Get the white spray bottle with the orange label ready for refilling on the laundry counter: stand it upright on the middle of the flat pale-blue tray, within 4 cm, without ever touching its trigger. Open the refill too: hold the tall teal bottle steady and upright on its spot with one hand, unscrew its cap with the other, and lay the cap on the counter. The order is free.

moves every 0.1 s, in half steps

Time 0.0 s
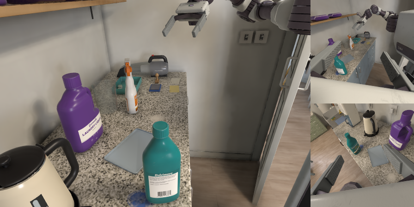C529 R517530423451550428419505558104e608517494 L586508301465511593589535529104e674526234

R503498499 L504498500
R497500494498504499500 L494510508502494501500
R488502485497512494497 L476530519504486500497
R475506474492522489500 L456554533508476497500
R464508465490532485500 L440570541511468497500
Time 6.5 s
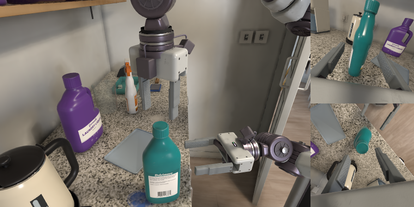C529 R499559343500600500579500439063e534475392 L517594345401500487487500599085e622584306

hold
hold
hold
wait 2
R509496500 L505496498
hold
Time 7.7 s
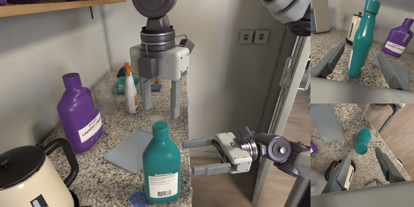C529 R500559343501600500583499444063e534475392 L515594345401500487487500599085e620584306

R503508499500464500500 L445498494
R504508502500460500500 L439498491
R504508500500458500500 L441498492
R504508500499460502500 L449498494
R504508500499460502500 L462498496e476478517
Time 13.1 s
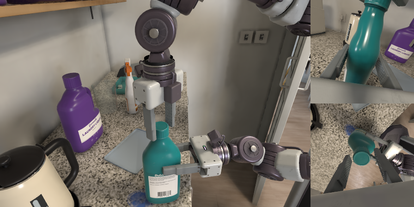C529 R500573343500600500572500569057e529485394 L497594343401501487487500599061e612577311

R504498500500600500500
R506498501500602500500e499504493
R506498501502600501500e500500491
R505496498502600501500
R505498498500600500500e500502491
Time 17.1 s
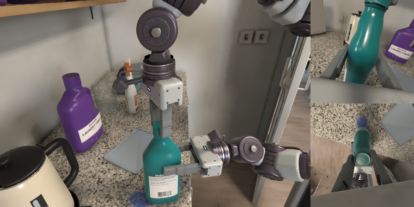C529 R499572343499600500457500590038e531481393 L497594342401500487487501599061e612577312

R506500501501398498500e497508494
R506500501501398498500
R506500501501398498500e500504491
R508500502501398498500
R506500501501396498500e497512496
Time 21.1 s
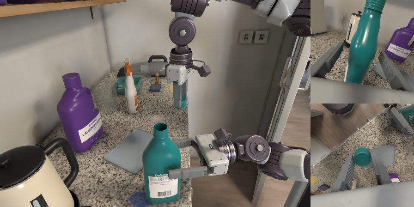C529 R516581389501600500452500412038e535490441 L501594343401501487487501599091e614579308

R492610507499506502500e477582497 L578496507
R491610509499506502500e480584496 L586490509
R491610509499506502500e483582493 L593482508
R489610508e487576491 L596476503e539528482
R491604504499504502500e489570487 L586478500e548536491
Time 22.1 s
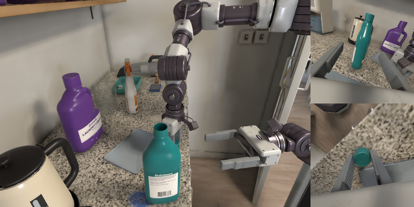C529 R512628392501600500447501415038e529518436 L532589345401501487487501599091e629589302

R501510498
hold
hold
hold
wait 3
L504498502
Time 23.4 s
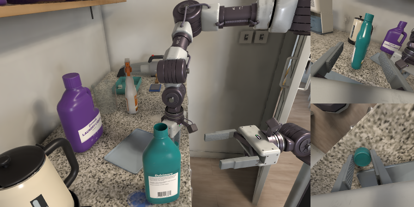C529 R512630391500600500447500415038e529519435 L532589345401501487487500599091e629589302

R504498500500502500522
hold
hold
hold
hold
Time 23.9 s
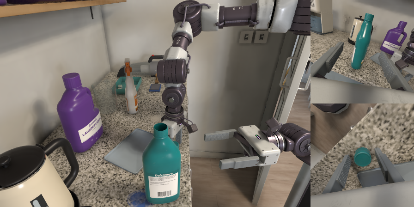C529 R512630392501600500446500416060e529519436 L532589345401501487487500599091e629589302

hold
R502486501
R502466501
R502442501499500502500
R504424505497502501500
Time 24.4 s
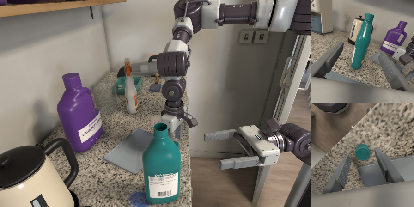C529 R512622392500600499446499416060e529517438 L531589345401501487487500599091e629589302

R506410514494508503500
R509402530489516503500
R510400546486522506500 L504498502
R510398555480526508500
R511400560477528509500
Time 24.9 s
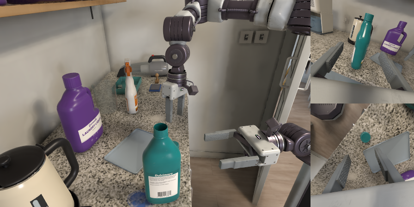C529 R513599401494599488434487426060e541512458 L531589346401501487487500599091e629589303

R511400560477530509500
R510416550481526506500
R507446531489518503500
R502470517496510500500e518498516 Le499500502
R499478511499506502500e513490509
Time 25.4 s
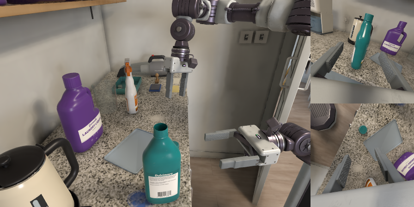C529 R514584410488597478424476439060e555517474 L532589346401501487487500599091e629589302

R499478515499506502500e516488513
R501476516497506501500e514490512
R503478515497506501500e513490509 Le499498502
R504478514497506501500e515492510
R502480513496506503500e517494511
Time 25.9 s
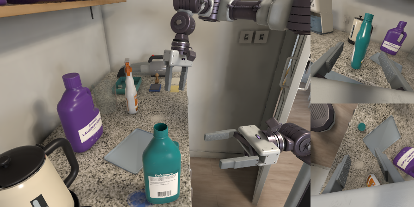C529 R513579414485596476421474444060e559514477 L532589346401501487487501599091e629589303

R501478512496506503500e518492509
R498470521496510503500e521484511
R488448544498516504500e528468515
R476430562500524504500e531448514
R468432569504524502500e523438508
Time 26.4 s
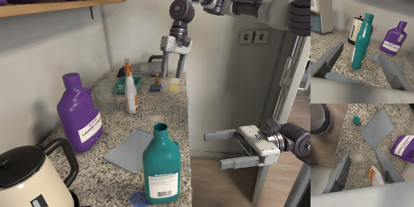C529 R510568424480595477415471455060e565508480 L532589346401501487487501599091e629589302

R461442565508522502500e509436496
R455454560512520499500e493436483
R450462557516518499500e480442474
R449470554519516499500e471442465
R449474554522516498500e470432455
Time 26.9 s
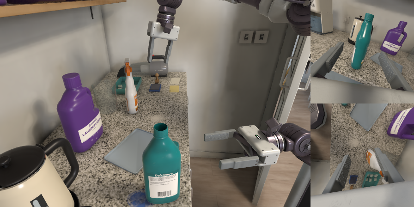C529 R497559438478597491409476466060e564493476 L531589345401501487487500599091e629589302

R448480552522514496500e465420441 L504498500
R447484549524512497500e460414425
R441486553527512496500e451414404
R431484559532514494500e434424377
R423484566536514492500e418450355
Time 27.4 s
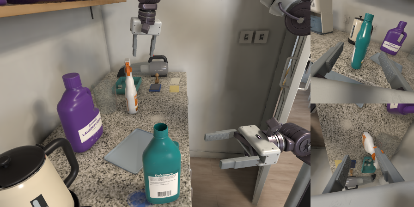C529 R482555451484597516404488473060e554472456 L532589346401501487487500599091e629589302

R415482571538516493500
R419482568536516492500
R431484559531514493500
R450486544524508497500
hold
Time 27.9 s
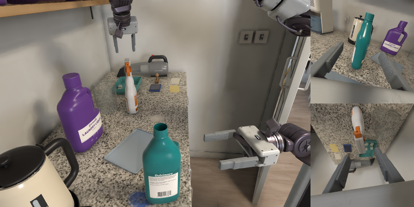C529 R464553464493591540402500481060e533479424 L531589345401501487487500599091e629589303

R499490511
hold
hold
hold
hold
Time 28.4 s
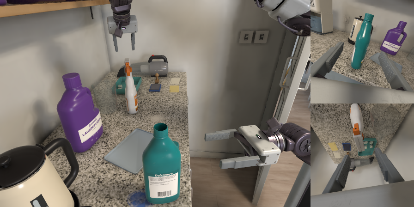C529 R464552465492591541402500481060e533480422 L532589346401501487487500599091e629589303

R503500499
hold
hold
R507498499
hold
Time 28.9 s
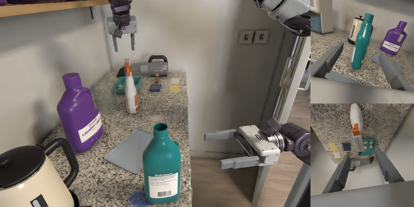C529 R464552465492591541402500481060e533480423 L532589346401501487487500599091e629589302

hold
R507514504500504500500
R508532511500506500500e488520496
R510550519500510500500
R511558522500510500500
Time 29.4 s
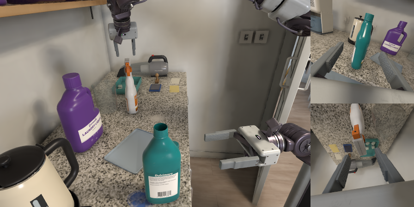C529 R464559467494591541401500486060e532482423 L532589345401501487487500599091e629589302

R509558521500508500500
R508550520
R504538518
R504526514
R505514507
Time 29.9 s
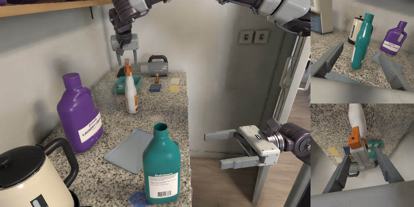C529 R464570472496591542401500489060e530490426 L531589346401501487487500599091e629589302

hold
hold
R504496497502502501460
R505498498502502501460
R505498498500500500460
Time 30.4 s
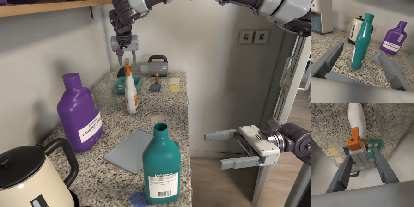C529 R464571471496591542401500490047e529490426 L532589345401501487487500599091e629589302

R504498500500500500460
R504496500500500500460
R505496498499500502466
hold
hold
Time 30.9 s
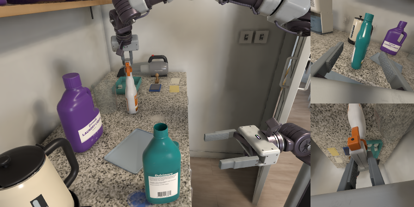C529 R464571472495591542401500489024e530490426 L531589346401501487487500599091e629589302

R505496498500500500500
hold
R505494498
R505484498
R505472498
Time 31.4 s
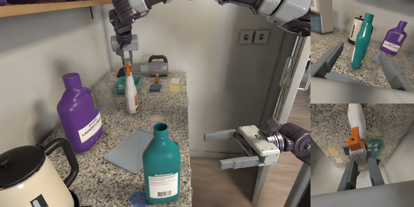C529 R464570472496591541401500489023e530490426 L531589346401501487487500599091e629589302

R505460498
R507458499
R509466496
hold
R505488498
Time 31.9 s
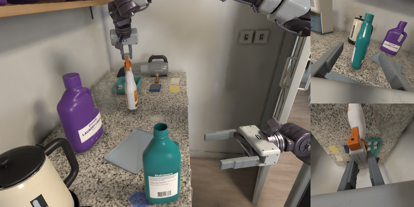C529 R464564471496591542401500489023e531487425 L532589345401501487487500599091e629589302

hold
hold
R510490472502492501500
R513486441500482500500
R515480406498474499500
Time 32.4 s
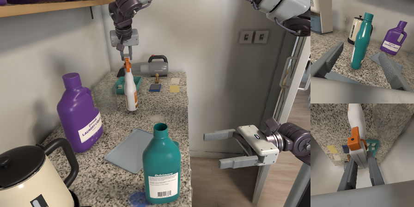C529 R465564465492590542402500482023e532482425 L531589346401501487487501599091e629589302

R516478391496470498500
R517480382498466499500
R515484381498464499500
R516486384498466499500
R515490386498466499500e509476473
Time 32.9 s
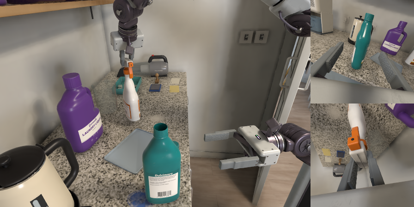C529 R467561437481590538411500455023e538469420 L531589345401501487487500599091e629589302

R515492381498466499500e504488480
R517496382498466499500e497500485
R516498380498464499500e494504481
R517502382498464499500e490510481
R517504382498466499500e485516476
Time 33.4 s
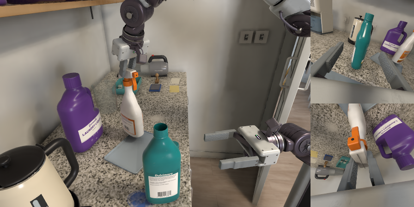C529 R470562409471591531428500430023e538467416 L531589345401501487487500599091e629589303

R516506388500468500500e484518471
R511516418498476499500e485518472
R510526451500484500500
R508526481
R507518495500498500500
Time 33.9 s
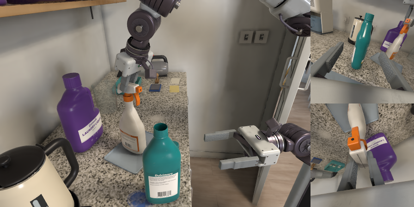C529 R472569394466591526440500420023e536471411 L531589345401501487487500599091e629589303

R505506498
R504502500500500500534
hold
R504500500
hold
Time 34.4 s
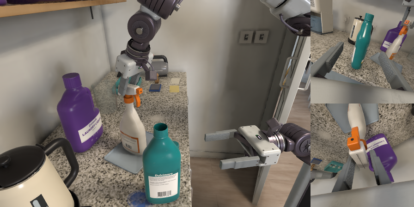C529 R472570394466591526440500420041e535472411 L532589345401501487487500599091e629589303

hold
hold
hold
hold
hold
hold
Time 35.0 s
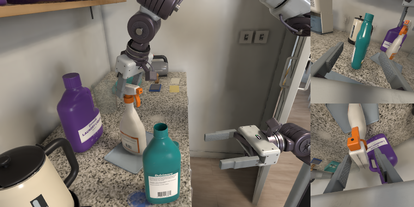C529 R472570394467591526440500420058e535472411 L532589345401501487487500599091e629589303

hold
hold
hold
R506496501
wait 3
R508482497
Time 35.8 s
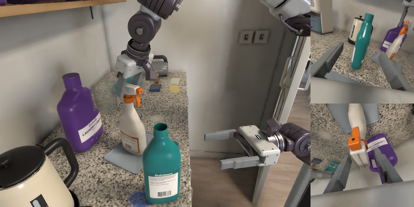C529 R472570395467591526440500420058e535472411 L532589346401501487487500599091e629589303

R513466493
R518448487e510484507
R524438485499500502503e511484510
R532432487e517476511
R539428491500500500509
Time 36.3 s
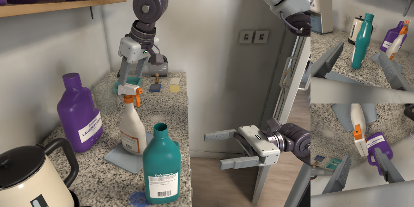C529 R477557392466591525440499420062e538467414 L532589346401501487487500599091e629589303

R549428496
R560430502501500498508
R558442506
R549454505
R528474503500502500500
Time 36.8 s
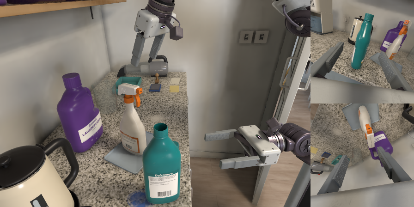C529 R489542393466591525440500420073e547457419 L532589346401500487487500599091e629589303

R512488499
R503498499
hold
hold
hold
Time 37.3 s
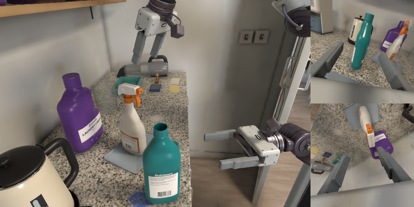C529 R489542393467591525439500421073e548456419 L531589345401501487487500599091e629589303

hold
hold
hold
hold
hold
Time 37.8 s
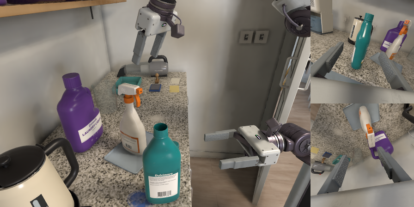C529 R489542393467591525439500421073e548456419 L531589345401501487487500599091e629589303

hold
hold
hold
hold
hold
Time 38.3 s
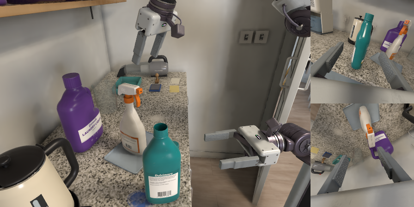C529 R489542393467591525439500421073e548456419 L532589346401501487487500599091e629589303

done
